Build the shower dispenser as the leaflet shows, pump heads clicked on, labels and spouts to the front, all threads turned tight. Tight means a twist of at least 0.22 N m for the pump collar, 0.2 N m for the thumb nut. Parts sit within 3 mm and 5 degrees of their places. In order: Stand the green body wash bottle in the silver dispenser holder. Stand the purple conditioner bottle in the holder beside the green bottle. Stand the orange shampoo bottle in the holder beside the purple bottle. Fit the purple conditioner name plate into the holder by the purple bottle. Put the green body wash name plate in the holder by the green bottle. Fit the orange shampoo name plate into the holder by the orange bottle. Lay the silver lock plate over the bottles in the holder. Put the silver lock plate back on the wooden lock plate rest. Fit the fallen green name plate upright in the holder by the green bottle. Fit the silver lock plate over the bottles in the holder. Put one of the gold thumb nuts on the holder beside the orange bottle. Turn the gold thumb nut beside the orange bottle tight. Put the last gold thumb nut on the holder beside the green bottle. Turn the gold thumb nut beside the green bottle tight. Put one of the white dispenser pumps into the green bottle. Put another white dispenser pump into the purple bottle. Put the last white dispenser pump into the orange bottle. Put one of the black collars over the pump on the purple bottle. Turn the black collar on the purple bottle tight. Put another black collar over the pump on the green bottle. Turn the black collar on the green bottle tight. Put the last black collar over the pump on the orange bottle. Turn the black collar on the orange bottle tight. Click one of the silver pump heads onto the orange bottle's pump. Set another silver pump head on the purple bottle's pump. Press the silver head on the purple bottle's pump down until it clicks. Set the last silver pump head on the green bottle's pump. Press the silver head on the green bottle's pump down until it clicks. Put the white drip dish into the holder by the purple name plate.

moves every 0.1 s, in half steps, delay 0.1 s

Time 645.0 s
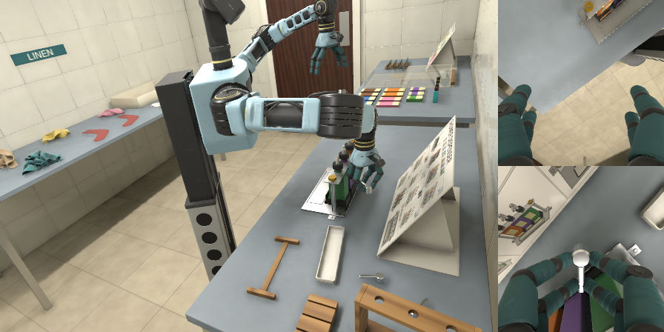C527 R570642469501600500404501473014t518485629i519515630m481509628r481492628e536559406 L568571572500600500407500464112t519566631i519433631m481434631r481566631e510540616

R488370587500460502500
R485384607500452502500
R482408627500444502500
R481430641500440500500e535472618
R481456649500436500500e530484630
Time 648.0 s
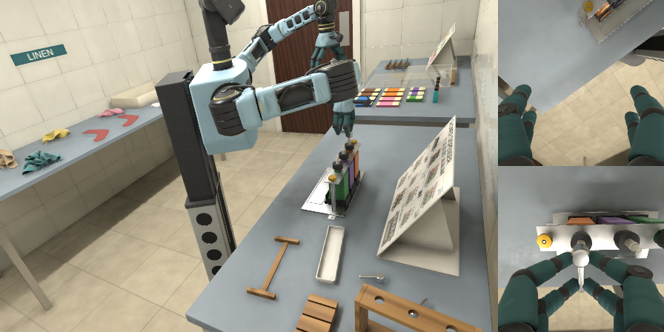C527 R567619518496600500449498414014t518485629i519515630m481509628r481492628e545553446 L568571573500600500407500464112t519566631i519433631m481434631r481566631e510540616

R498524498t501528484r500536472
R498528498t501529483i500458468r500537470
R500530498500500502500
hold
R500528496
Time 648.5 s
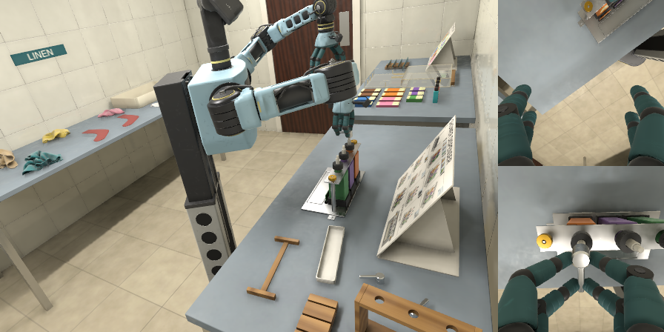C527 R567620519497600500449499414014t519485628i519515629m481509628r481492628e545554447 L567571573500600500407500464112t519566631i519433631m481434631r481566631e510540615

Rt500526485i500460470m500462468r500537469
Rt500517490i500470476m500463469r500537470
hold
hold
R500498498
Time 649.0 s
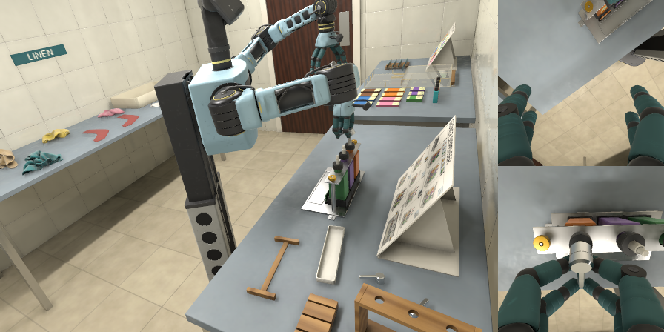C527 R567622518496600500449498414000t519495624i519505625m481509628r481492628e545555447 L568571572500600500407500464112t519566631i519433631m481434631r481566631e510540615

R500490498
R500482496
R498478496t500516490i500472478m500464471r500536472
R496480498504500506500t500515491i500473479m500465473r500534474
R494486500509500513500t500511495i500479485m500469478r500531479
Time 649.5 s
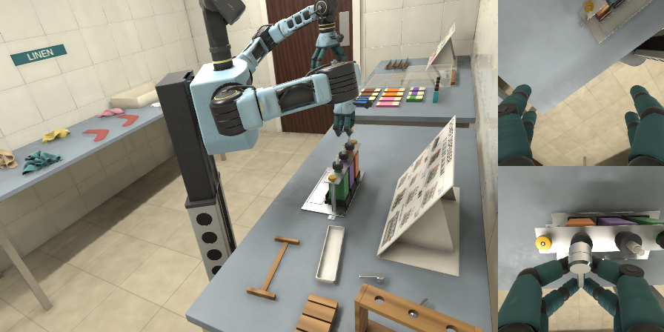C527 R567620518495600500449498414000t518496624i519502625m481509628r481491628e545554446 L568571573500600500407500464112t519566631i519433631m481434631r481566631e510540615

R494490500513500521500t500506498i500486491m500476485r500524486
R494492500516498527500
R494494500518498529500t501506497i500486492m500476486r500524486
R492494499520500531500i500488493m500477487r500523487
R492494499520500531500t501505497m500478487r500522487
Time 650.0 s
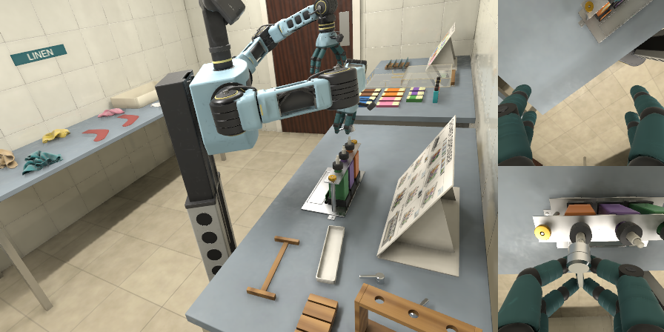C527 R566618519480597509450498413000t518495626i519502625m481509628r481491628e545557444 L568571573500600500407500464112t519566631i519433631m481434631r481566631e510540616

R492494499520500531500t500505498i500490494m500479488r500521488
R492496499518500527500t500502499i500494496m500483491r500517491
R494496500517500523500t500499501i500498499m500487494r500513494
R494496500511500515500m500488494r500512494
Ri500498499
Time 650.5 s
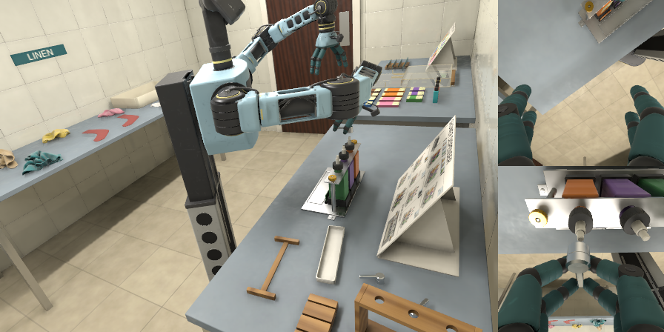C527 R565617520461590521450499413000t518494627i519502625m481509629r481490629e546563443 L568571573500600500407500464112t519566631i519433631m481434631r481566631e510540616

R496498498i500499499m500488495r500512495
Rm500489495
Rt500499500r500511495
Ri500500499m500490495
Rr500510496
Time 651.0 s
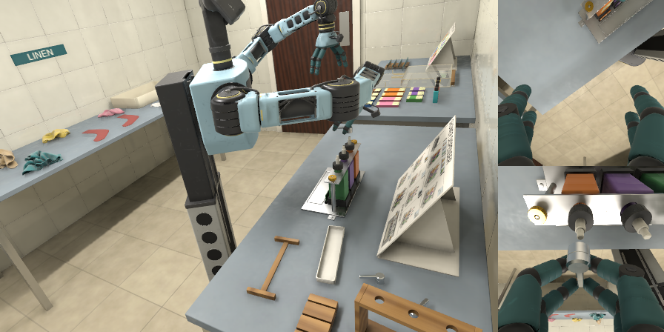C527 R564617520459588523450499413000t518492627i519503626m481509629r481490629e546564442 L568571573500600500407500464112t519566631i519433631m481434631r481566631e510540616

Rt500502499i500497498m500488494r500513494
R496500496t500503499i500494498m500485493r500515493
Rt500504498i500493497m500484492r500516492
Rt500505498r500517492
Ri500493496
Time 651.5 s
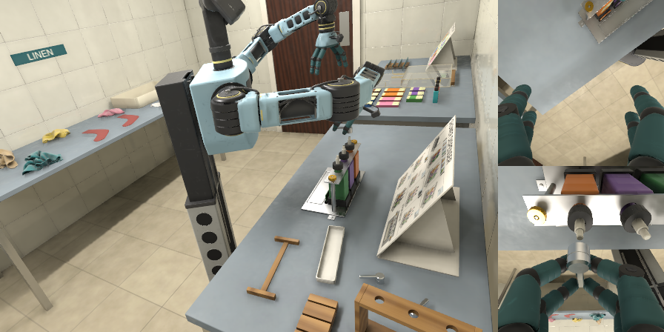C527 R564617520459588523450499413000t518492627i519503626m481509629r481491629e546564442 L568571573500600500407500464112t519566631i519433631m481434631r481566631e510540616

Rm500483492
hold
Rm500483491r500517491
R498502498500502500500
R498508498502506502500i500492496
R500514498502508502500
R498518498t500505497i500492495m500482490
R498516498502504500500t500506497r500518490
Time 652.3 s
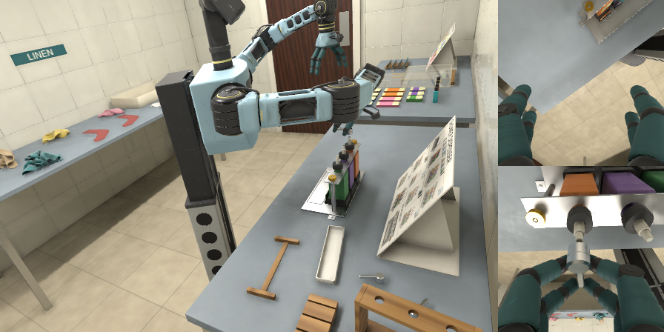C527 R565618520459588524448499415000t518492627i519503626m481509629r481491629e545565442 L568571573500600500407500464112t519566631i519433631m481434631r481566631e510540616

R498514498i500491495
R498510498i500491495m500481490r500519490
R498508498t501507497i500490494m500480489r500520489
R498506498i500489494
R496506498m500479488
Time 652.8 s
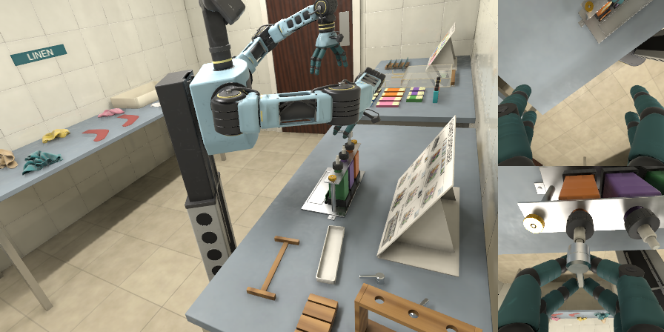C527 R565621520459588525447500415000t518492627i519503625m481509629r481491629e545566441 L568571573500600500407500464112t519566631i519433631m481434631r481566631e510540616

R496506498
hold
Ri500490494m500480489
hold
hold
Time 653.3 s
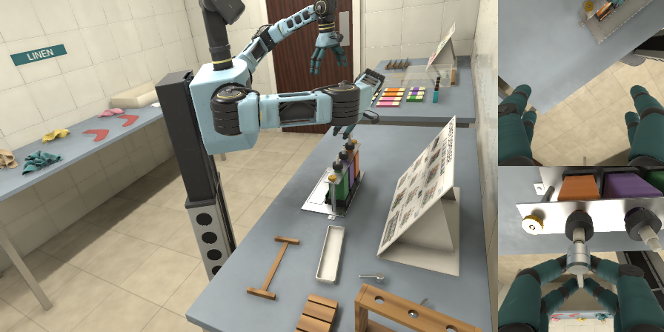C527 R565622520460588525447500415000t519492627i519503625m481509629r481491629e545567441 L568571573500600500407500464112t519566631i519433631m481434631r481566631e510540616

R498504498
R498506498
R498506498
hold
R498502498
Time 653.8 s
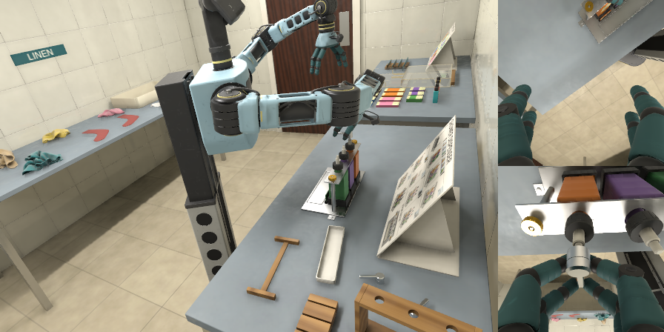C527 R565623520460588525447500415000t519492627i519503625m481509629r481491629e545567441 L568571573500600500407500464112t519566631i519433631m481434631r481566631e510540616

hold
hold
R498478498m500479488
R498454496502502502500
R501428488515516509500
